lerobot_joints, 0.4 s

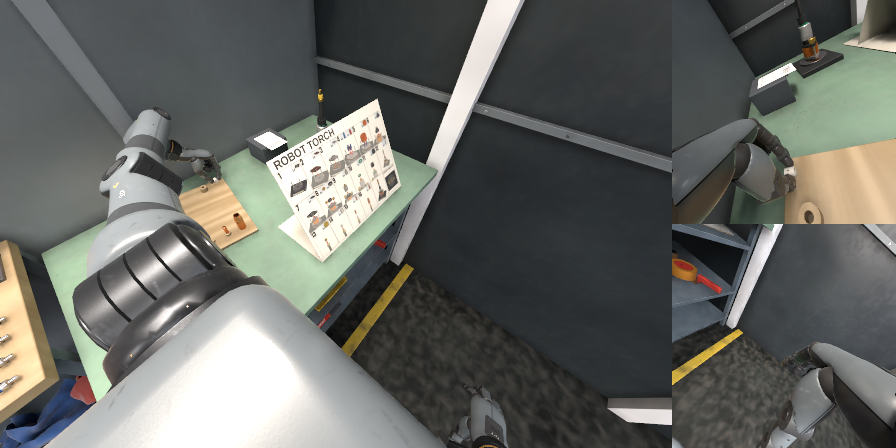R joints -48 17 -27 123 -22 -39 29, 287 -199 653, 0 1 -100, 100 0 0, 96, tips 17 -13 122, 29 106 123, 6 107 125, -18 107 121. L joints 7 75 14 25 101 -73 -58, 312 803 826, 1 -17 -98, -99 -16 1, 1, tips 17 -34 123, 25 -58 125, 6 -44 72, -13 -40 64. Torso joints 614. Base. Head 40 52. Camera 108 49 1362, 48 40 -78, 64 -77 0
{"right_j1.pos": -48.0, "right_j2.pos": 16.8, "right_j3.pos": -27.4, "right_j4.pos": 123.4, "right_j5.pos": -21.5, "right_j6.pos": -39.1, "right_j7.pos": 29.3, "right_grip.pos": 100, "right_thumb_x.pos": 16.8, "right_thumb_y.pos": -12.8, "right_thumb_z.pos": 121.9, "right_index_x.pos": 29.1, "right_index_y.pos": 106.0, "right_index_z.pos": 123.5, "right_middle_x.pos": 5.6, "right_middle_y.pos": 107.1, "right_middle_z.pos": 124.6, "right_ring_x.pos": -18.0, "right_ring_y.pos": 106.9, "right_ring_z.pos": 121.1, "left_j1.pos": 7.3, "left_j2.pos": 75.0, "left_j3.pos": 14.0, "left_j4.pos": 24.6, "left_j5.pos": 100.8, "left_j6.pos": -72.5, "left_j7.pos": -57.9, "left_grip.pos": 1, "left_thumb_x.pos": 16.6, "left_thumb_y.pos": -33.7, "left_thumb_z.pos": 123.4, "left_index_x.pos": 24.5, "left_index_y.pos": -58.4, "left_index_z.pos": 124.9, "left_middle_x.pos": 5.6, "left_middle_y.pos": -43.8, "left_middle_z.pos": 72.0, "left_ring_x.pos": -13.2, "left_ring_y.pos": -40.5, "left_ring_z.pos": 64.0, "t1.pos": 613.5, "forward.pos": 0.0, "left.pos": 0.0, "turn_left.pos": 0.0, "pan.pos": 40.0, "tilt.pos": 51.6}

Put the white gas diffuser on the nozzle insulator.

{"right_j1.pos": -47.8, "right_j2.pos": 16.6, "right_j3.pos": -27.3, "right_j4.pos": 122.7, "right_j5.pos": -21.6, "right_j6.pos": -38.6, "right_j7.pos": 29.4, "right_grip.pos": 100, "right_thumb_x.pos": 16.8, "right_thumb_y.pos": -12.7, "right_thumb_z.pos": 121.9, "right_index_x.pos": 29.1, "right_index_y.pos": 105.9, "right_index_z.pos": 123.5, "right_middle_x.pos": 5.6, "right_middle_y.pos": 107.0, "right_middle_z.pos": 124.6, "right_ring_x.pos": -18.0, "right_ring_y.pos": 106.8, "right_ring_z.pos": 121.1, "left_j1.pos": -9.8, "left_j2.pos": 73.0, "left_j3.pos": 22.2, "left_j4.pos": 43.0, "left_j5.pos": 102.3, "left_j6.pos": -65.1, "left_j7.pos": -51.2, "left_grip.pos": 0, "left_thumb_x.pos": 17.6, "left_thumb_y.pos": -37.1, "left_thumb_z.pos": 122.7, "left_index_x.pos": 24.6, "left_index_y.pos": -54.8, "left_index_z.pos": 124.0, "left_middle_x.pos": 5.6, "left_middle_y.pos": -43.8, "left_middle_z.pos": 72.0, "left_ring_x.pos": -13.1, "left_ring_y.pos": -40.4, "left_ring_z.pos": 63.6, "t1.pos": 616.9, "forward.pos": -0.3, "left.pos": 0.0, "turn_left.pos": 0.0, "pan.pos": 40.0, "tilt.pos": 51.6}
